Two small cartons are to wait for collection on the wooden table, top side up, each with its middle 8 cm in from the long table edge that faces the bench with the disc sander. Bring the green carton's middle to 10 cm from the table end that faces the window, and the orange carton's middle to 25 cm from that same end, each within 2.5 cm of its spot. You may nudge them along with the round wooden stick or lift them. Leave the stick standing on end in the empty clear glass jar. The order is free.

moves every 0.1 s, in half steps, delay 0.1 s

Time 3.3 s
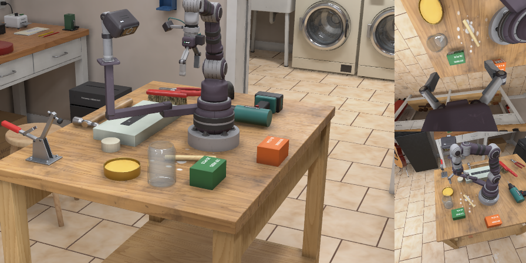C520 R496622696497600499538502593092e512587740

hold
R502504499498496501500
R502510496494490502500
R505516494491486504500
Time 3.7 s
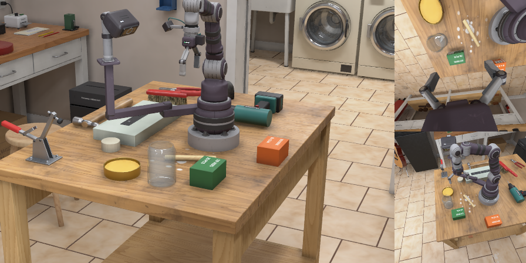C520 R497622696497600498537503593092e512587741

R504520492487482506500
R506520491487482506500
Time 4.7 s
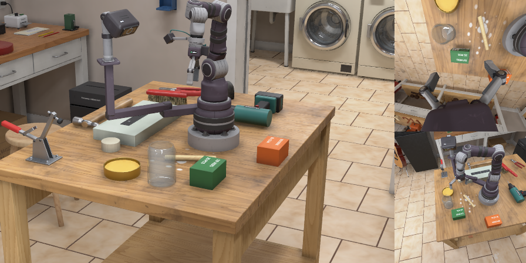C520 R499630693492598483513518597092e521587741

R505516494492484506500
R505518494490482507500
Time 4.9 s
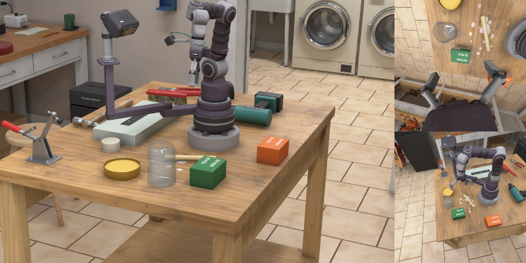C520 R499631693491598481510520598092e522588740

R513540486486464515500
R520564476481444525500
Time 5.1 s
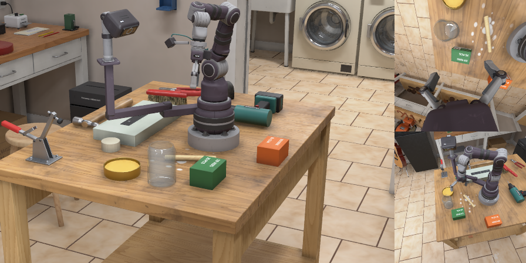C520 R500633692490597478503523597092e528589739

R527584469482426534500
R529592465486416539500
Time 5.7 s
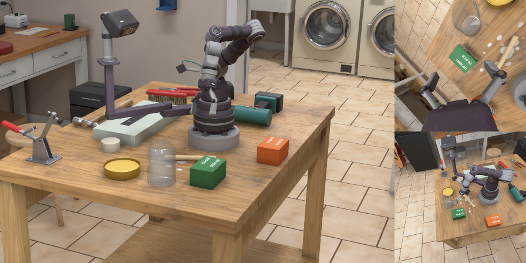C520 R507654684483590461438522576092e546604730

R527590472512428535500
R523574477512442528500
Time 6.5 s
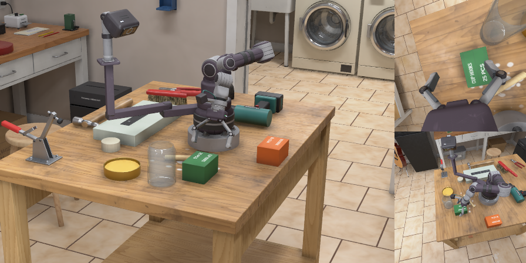C520 R512670679481589459409500542092e550614726

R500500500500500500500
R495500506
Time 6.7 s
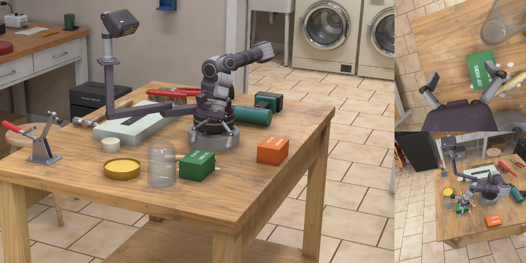C520 R512670679482589459409500542092e550614726

R485498520
R473498535
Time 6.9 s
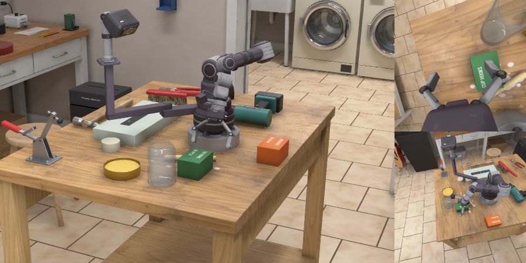C520 R511670679481589459409500542092e550614726

R465498551
R461500556
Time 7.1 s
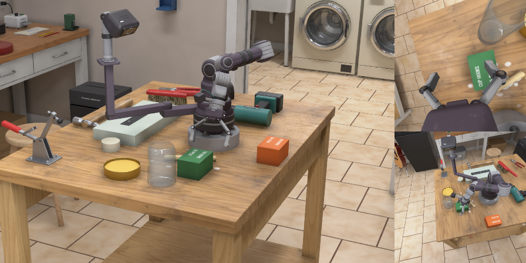C520 R510670681482589459409500542092e550613726

R465500551503500501500
R472502541503500501500e490494492
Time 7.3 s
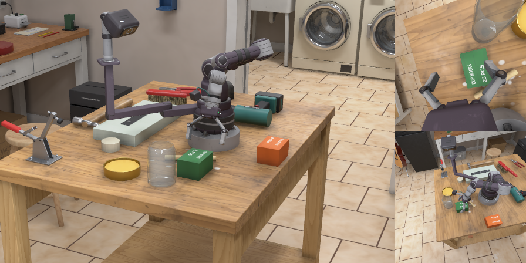C520 R507670686482589459409500542092e549612726

hold
hold
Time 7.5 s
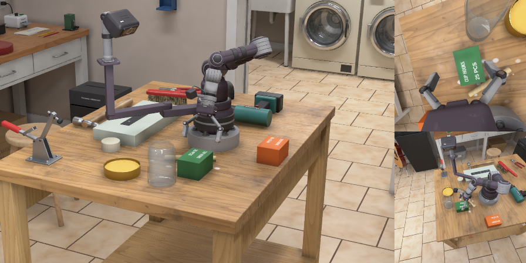C520 R504670690482590460409500542092e548611725

R498500504
R498500501
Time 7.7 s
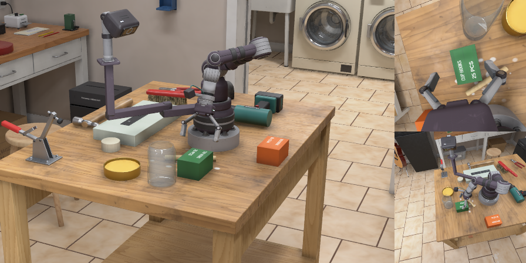C520 R503670691482590460409500542092e548611725

hold
R500502500
R496520501
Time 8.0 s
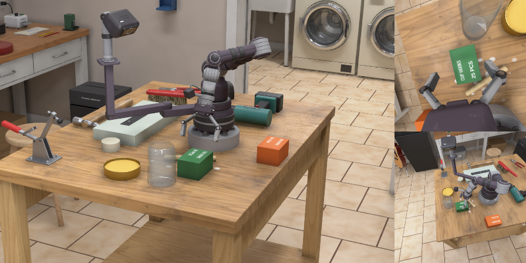C520 R503670691482590460409500542092e548611725

R491540501
R488558504
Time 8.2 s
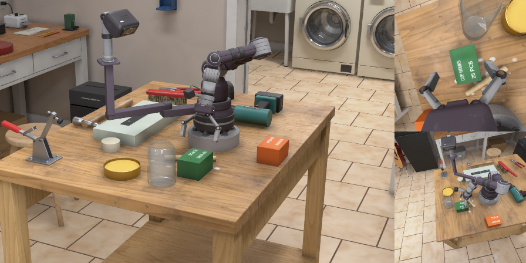C520 R503671691482590460409500542092e548611725

R488564504
R489564502
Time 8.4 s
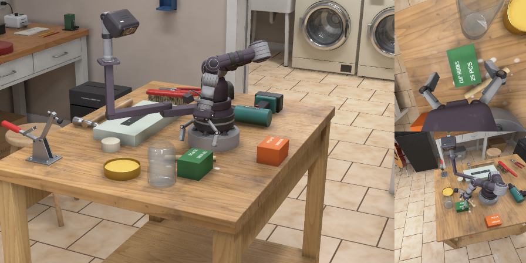C520 R502676691481590460409500542092e547615721

R491560501
R494554499
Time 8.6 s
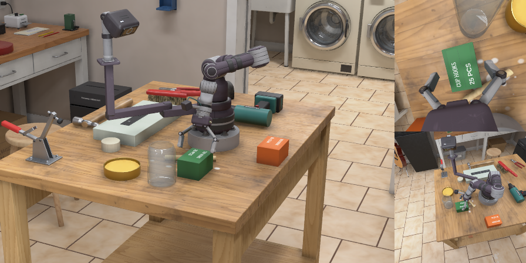C520 R501682691481590460409500542092e546619718

R496548498
R499536498
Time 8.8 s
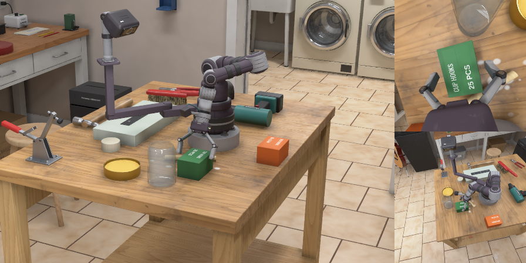C520 R500686691481590460409500542092e545622717

hold
hold
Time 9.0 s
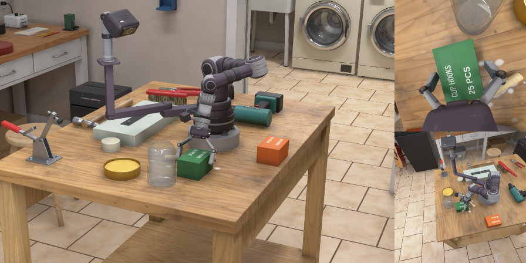C520 R500689691481590460409500542092e545624716

R500502500500500500460
R500500500500500500460
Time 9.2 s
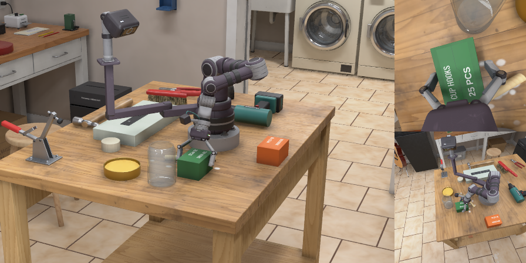C520 R500690691481590460409500542092e545624716

R500500500500500500460
R500500500500500500460
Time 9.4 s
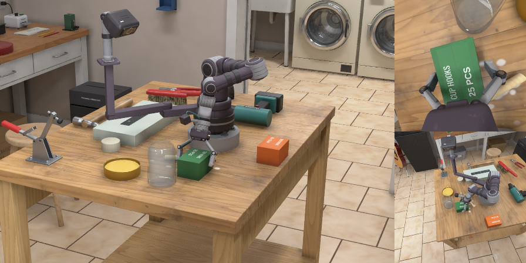C520 R500690691481590460409500542088e545624716

R500500500500500500460
R500500500500500500460
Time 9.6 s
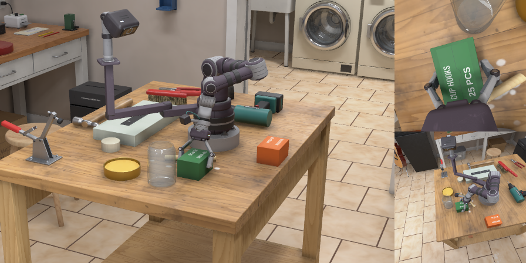C520 R500690691481590460409500542077e545624716

R500500500500500500460
R500500500500500500490
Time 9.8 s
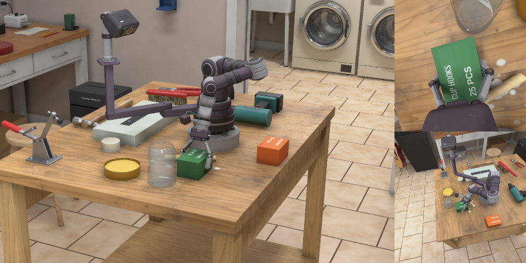C520 R500690691482590460409500542070e545624716

R500496500500500500490
R500476500500500500490e501486504
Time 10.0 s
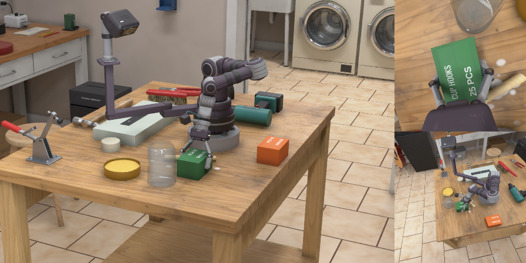C520 R500690691482590460409500542070e545624716

R500450500
R499432498
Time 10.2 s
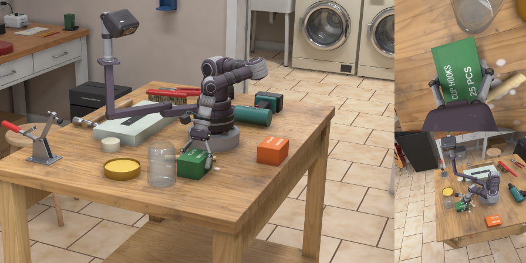C520 R500689691481590460409500542070e545624716

R499428498
R500444500
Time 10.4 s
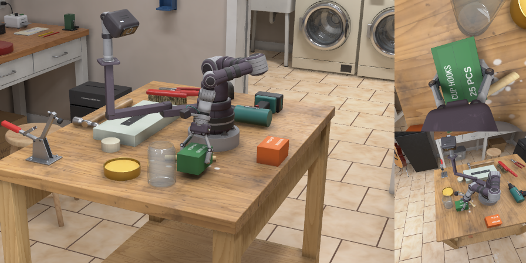C520 R500682691481590460409500542069e545618718

hold
hold
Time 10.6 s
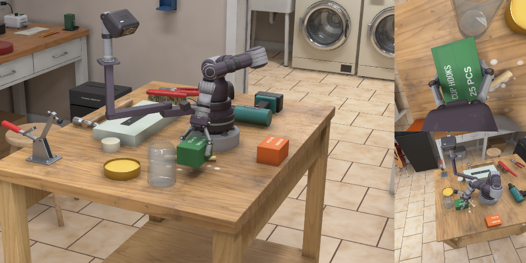C520 R500678691482590460409500542069e545615720

hold
hold
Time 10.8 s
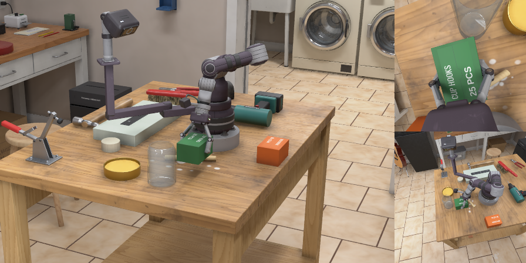C520 R500677691482590460409500542069e545615720

R516480484500490500500
R533462467502476499500
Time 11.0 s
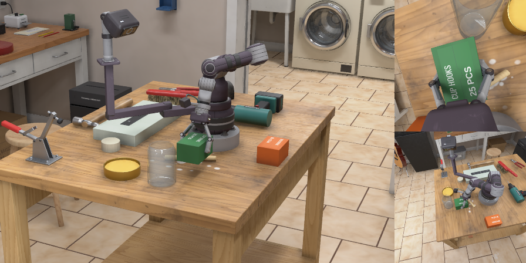C520 R501676690482590460409500541069e545614720

R557442441502460499500
R569434421502446499500e495474513
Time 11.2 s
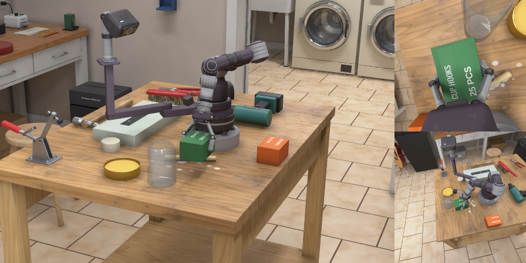C520 R504672687486590459405500532069e546612722

R573442398500434500500
R572462382500426500500
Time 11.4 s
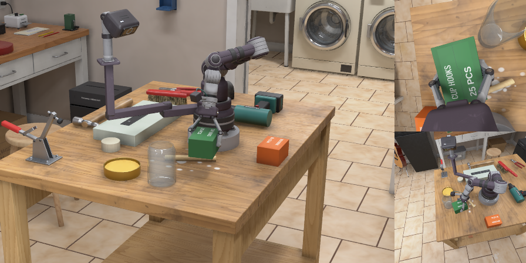C520 R509668681491590458402500521069e546611723

R559494371498422501500
R548524369497424499500
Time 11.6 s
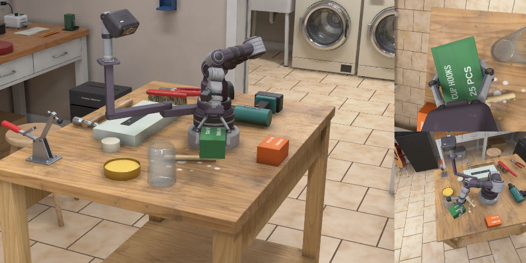C520 R514666672499591458400499500069e543610721

R533546385496434498500
R521560403498448497500
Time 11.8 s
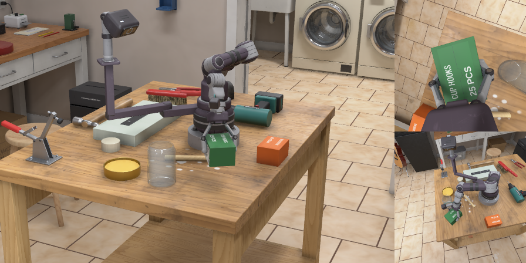C520 R518669659510591459403499475069e534614713

R510568423498458497500
R505578443498470497500
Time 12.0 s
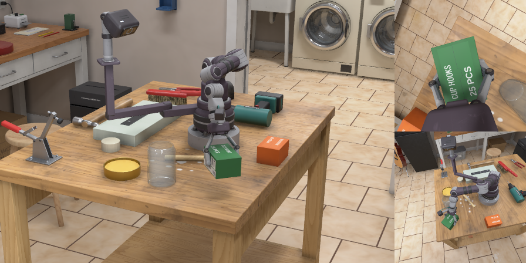C520 R519675652515591461407499463069e526619708

R503582462497480495500
R501576477
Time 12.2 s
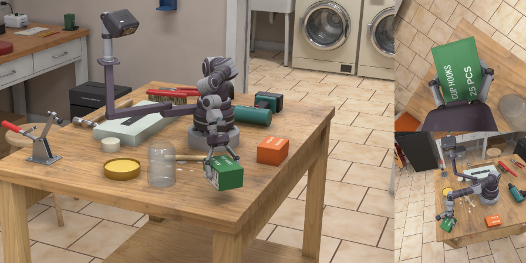C520 R520679649518591461410499457069e523622706

R499562488498496497522
R499540496
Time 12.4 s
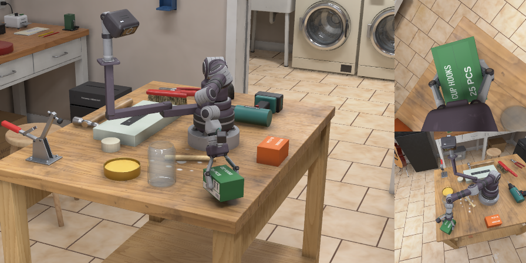C520 R520687647520590461411500454069e518630705

hold
hold
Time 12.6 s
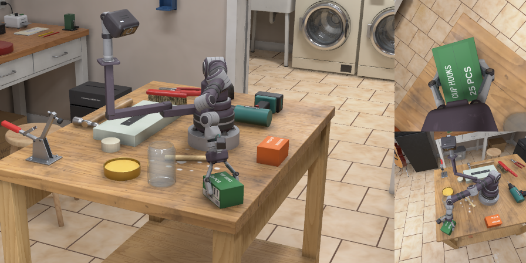C520 R520689647520590461411500454072e517631705

hold
hold
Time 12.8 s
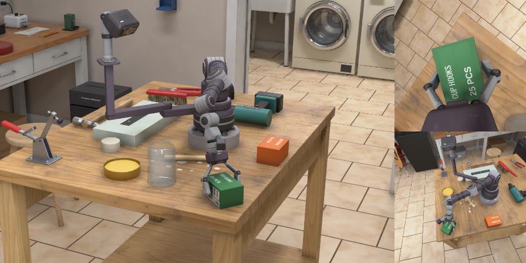C520 R520689647520590461411500454090e517631705

hold
hold
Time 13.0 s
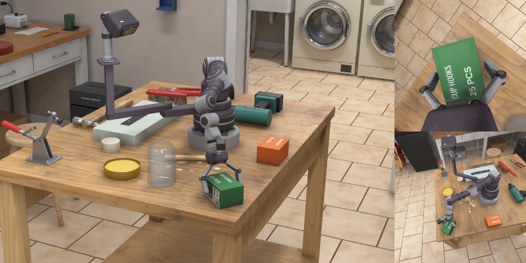C520 R520689647520590461411500454092e517631705

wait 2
R498476501
R499448506
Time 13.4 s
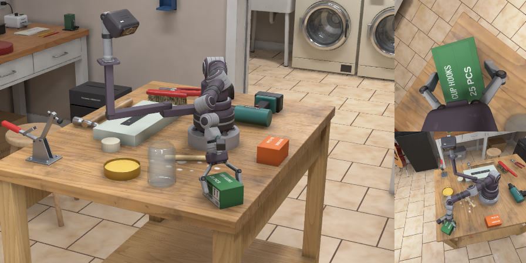C520 R520689647520590461411500454092e517631705

R503416515501504502500
R515402529501508502500
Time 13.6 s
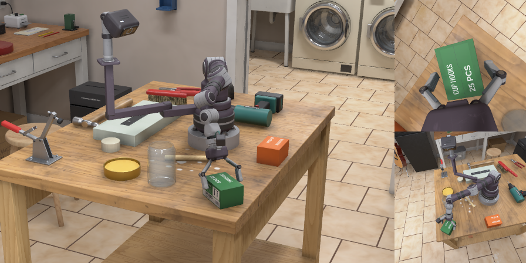C520 R520685647520590461411500454092e518629705

R537420547501518502500
R562446564502526499500
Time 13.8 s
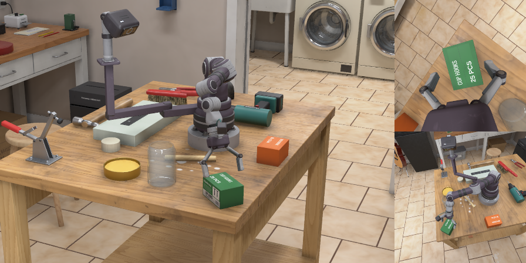C520 R521675650518590461409499458092e525620707

R578472582502536499500e634460575
R586486596502540499500
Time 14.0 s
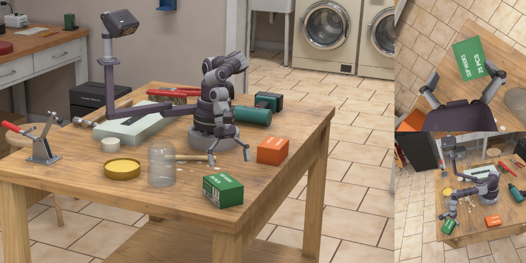C520 R527672656514590459406500466092e535616712

R587494605502544499500
R584496612503546501500
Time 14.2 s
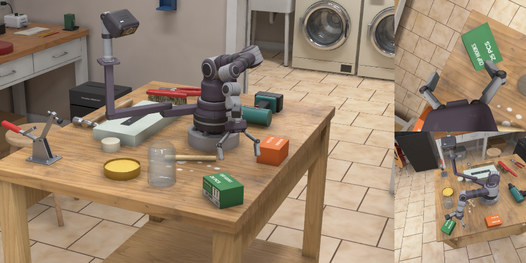C520 R535672664510590458403500477092e546614721

R581498617503546501500
R575498619503546501500
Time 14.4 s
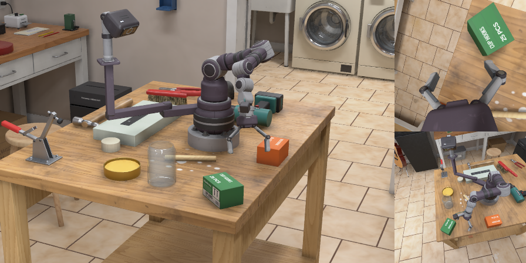C520 R540671671506590458401500487092e550614726

R553504597503540501500e516458611
R537502574503530501500e461416566
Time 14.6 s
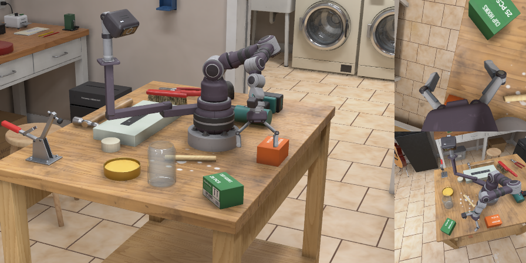C520 R547671682499590457400500502092e557611742

R528498554503518501500e438408533
R522494543501512502500e446430520
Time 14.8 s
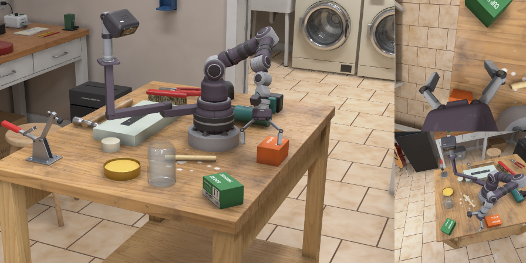C520 R549672686497591458400500509092e552603745

R519494538500510500500e464460515
R516498533500510500500e472472509
